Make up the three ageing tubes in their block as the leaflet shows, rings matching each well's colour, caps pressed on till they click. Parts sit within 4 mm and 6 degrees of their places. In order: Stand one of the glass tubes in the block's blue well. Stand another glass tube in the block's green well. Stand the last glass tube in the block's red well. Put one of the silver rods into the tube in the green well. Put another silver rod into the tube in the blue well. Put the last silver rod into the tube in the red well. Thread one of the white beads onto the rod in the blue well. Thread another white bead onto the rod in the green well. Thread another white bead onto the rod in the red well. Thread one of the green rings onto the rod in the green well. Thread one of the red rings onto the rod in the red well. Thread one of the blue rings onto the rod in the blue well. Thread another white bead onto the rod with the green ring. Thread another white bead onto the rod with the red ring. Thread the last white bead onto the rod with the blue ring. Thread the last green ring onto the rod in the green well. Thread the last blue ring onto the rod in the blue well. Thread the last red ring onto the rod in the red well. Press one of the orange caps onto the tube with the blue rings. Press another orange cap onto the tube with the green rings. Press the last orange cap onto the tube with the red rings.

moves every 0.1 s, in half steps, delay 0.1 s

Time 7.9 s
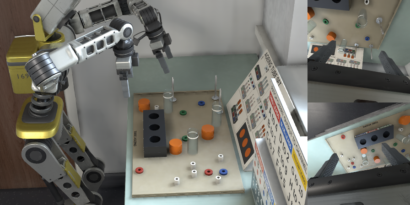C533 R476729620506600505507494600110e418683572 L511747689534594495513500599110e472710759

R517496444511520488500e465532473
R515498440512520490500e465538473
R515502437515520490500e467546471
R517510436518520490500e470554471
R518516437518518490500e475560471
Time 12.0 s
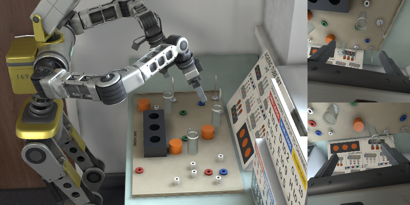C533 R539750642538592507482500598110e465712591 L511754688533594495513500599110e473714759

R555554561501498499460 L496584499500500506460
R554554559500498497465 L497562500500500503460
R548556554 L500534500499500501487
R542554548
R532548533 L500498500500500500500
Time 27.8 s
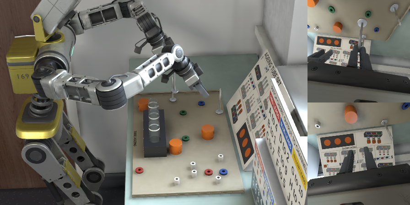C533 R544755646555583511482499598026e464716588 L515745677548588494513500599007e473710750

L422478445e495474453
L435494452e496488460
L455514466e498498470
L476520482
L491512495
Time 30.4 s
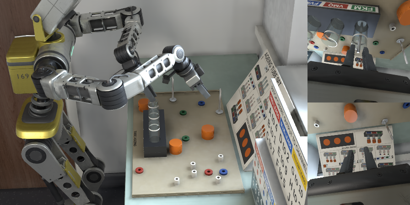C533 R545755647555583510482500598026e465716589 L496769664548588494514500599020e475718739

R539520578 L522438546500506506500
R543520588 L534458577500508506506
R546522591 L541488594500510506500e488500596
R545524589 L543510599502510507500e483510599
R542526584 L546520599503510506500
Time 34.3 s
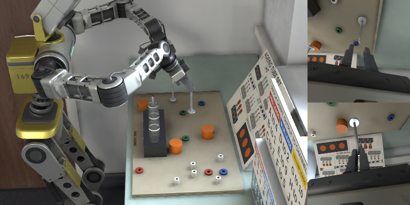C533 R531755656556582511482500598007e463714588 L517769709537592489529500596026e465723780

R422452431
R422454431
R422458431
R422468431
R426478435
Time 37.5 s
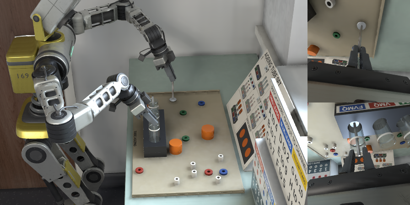C533 R497770626556582510482500598020e427725560 L516777710537592489529500596007e465726781

R503482497499500501500 L500482497
R504450490500502503500 L498452493
R512442467500506506500 L495426479
R525464436499512510500 L489414462
R535498414498516514516 L483414445e517450456
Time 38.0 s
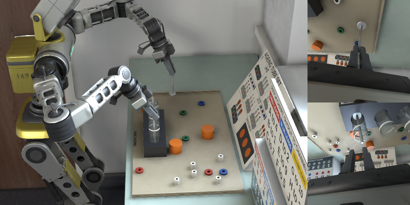C533 R499761621553584508485499599020e426723560 L516766707538592489528500596007e466722779

R535530409498516514500e487500496 L480422431e518452446
R532554412499516516500 L477432423e520458436
R530562416499516516500 L475442416e518460429
R531568419499516516500 L475448413
R529570420499516513500 L474454412
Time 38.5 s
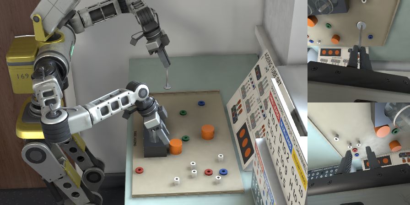C533 R508772598541591501500499600036e424724559 L510747687537592489528500596007e471710764

R528570424500516514500 L472458407
R525568430500514514500 L472462404
R521562443500512511500 L472468404
R515554461 L471476403e488476408
R509536479499504501500 L471488406e484482413
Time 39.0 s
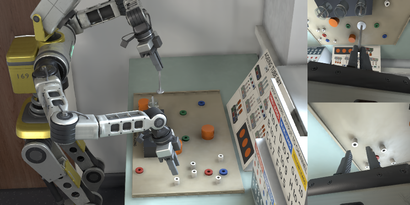C533 R515790580529596497513499599036e429726561 L502737662537592489528499596007e472703740

R503516491 L474508412e484496418
L481526433e489510439
L489538462e498518468
L495534485e503516491
L498518496
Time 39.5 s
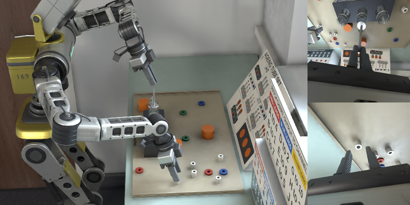C533 R515793578529596496514500599036e431728561 L497742645538592489528499596007e469702721

hold
hold
R500508500 L500514503
R501518501 L499534504
R501524501 L500560503
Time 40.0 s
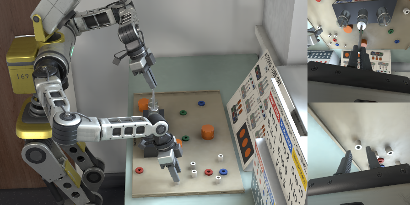C533 R515794578529596496514500599036e431728561 L497745644538592489528500596007e469704721

R501522501 L500578500
R499520501 L497594500
R499516501500500500493 L497594500e510542504
R500512500 L500570500e506528503
R500508500 L500538500
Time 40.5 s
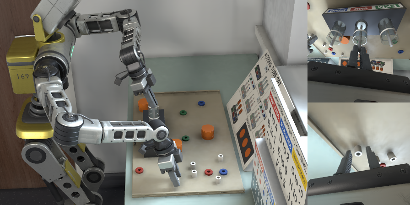C533 R515799579529596496514500599029e432729562 L497767645538592489528500596007e472714723

L499516501
hold
hold
R501500499500500500471
hold
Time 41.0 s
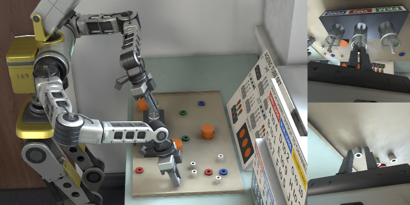C533 R515800579529596496514500599017e432729562 L497770645538592489529500596007e473716723

hold
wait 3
L500502500501500501513
hold
hold
hold
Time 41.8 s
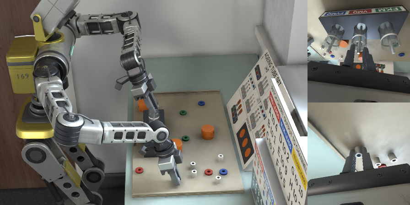C533 R515800578529596496514500599017e432729562 L497771645537592489529499596020e473717723

R495488511 L500482506
R487466531 L502452516
R480446553 L502440544499500501500
R476434566 L503452578500500503500
R472430570 L507478600502500504516e508486596
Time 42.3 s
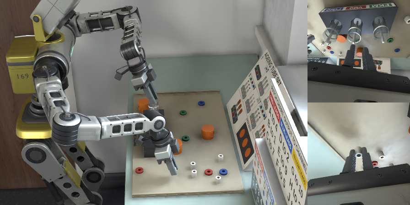C533 R512792586529595496514500599017e431728561 L497761651537592489529500596020e473713727

R472430570 L507502606502500507500e504498603
R472430570 L505524607502500507500e500512602
R473430571 L507542603503500506500
R472430573 L504560592503500506500
R472432573e527468515 L502578576503500506500
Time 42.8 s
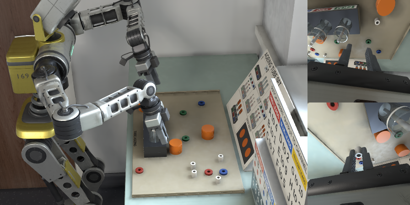C533 R505773605530595496514500599017e432724562 L499766679532594490529500596036e474714754

R472438573 L503590558502500504500
R472446573 L502596538502500504500
R475470564 L499588521502500504500e498538514
R481500546 L499570510
R489514526 L502544504
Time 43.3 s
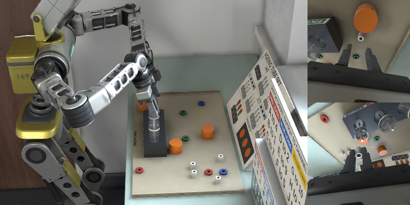C533 R497760624529596495514500599017e440716566 L499789691528595491529500596036e472726766

R496510510 L500520500
L500504500
hold
L500500500
R500508500 L500510500
R500524500 L499530501
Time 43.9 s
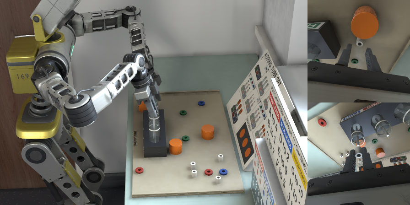C533 R497762626529596496514500599017e442716567 L499793691529595491529500596036e472729766

R500536500 L499538501501500501493
R500542500 L499532499
R500532500 L500518500500500500500
R500516500
hold
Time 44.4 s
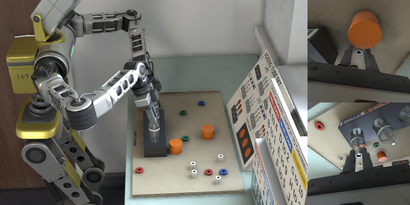C533 R497770626529596496514500599017e442719567 L499800691528596492529500596029e472733765

hold
L500500500500500500471
hold
hold
hold
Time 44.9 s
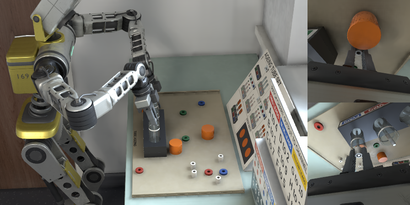C533 R497771626529596496514500599017e442719567 L499800691528596492529500596017e472733765

hold
hold
R500500500500500500511
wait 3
R511492497 L500482500
R535476489 L500452497
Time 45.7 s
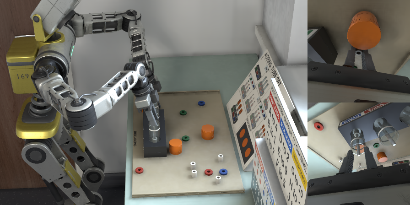C533 R497770626529596496514500599028e442719567 L499800691528596492529500596017e472733765

R562478481500500497500 L500426494
R586500474 L498410487e503448491
R598522469500500494508 L498404476e504444484
R600534468 L498404465e506448467
R598540469498498493500 L495414453e507458457
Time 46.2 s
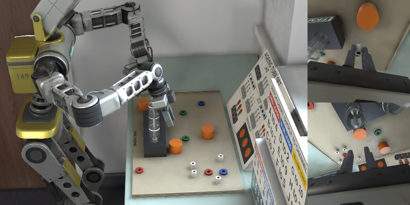C533 R514769621531595496514500599032e447719571 L498781688528596491529500596017e472723764

R597544471498500493500 L493424438e508458439
R594546471498500493500 L493438427
R594548471498500493500 L492450421
R591548471498500493500 L493472429
R586550474500500494500 L494496445
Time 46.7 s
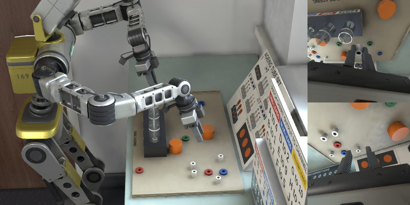C533 R540781613535593495513500599036e458724579 L496762671528596492529500596017e474713747

R572548480500500494500 L498508468
R551544485 L498508487
R528532491
R511516497
hold
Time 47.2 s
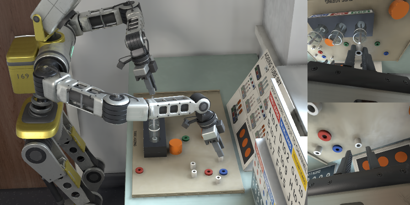C533 R556792607538592495513500599036e466731590 L496762663528596492529500596017e474713740

hold
hold
R500520503 L500514500
R500536503500500500493 L500530500
R500536503 L500542500
